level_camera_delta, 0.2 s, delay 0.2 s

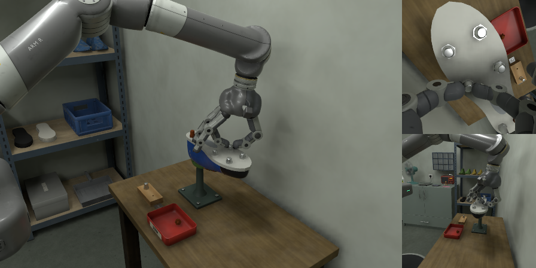R 84 419 840, -17 99 -1, -99 -17 -3, 9, tips 0 -18 158, 30 94 176, 0 14 161, -30 95 176. Camera 644, 0 41 91, 100 0 0

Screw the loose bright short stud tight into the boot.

R499501498500445500513t500495500i500514493m500506500r500512494
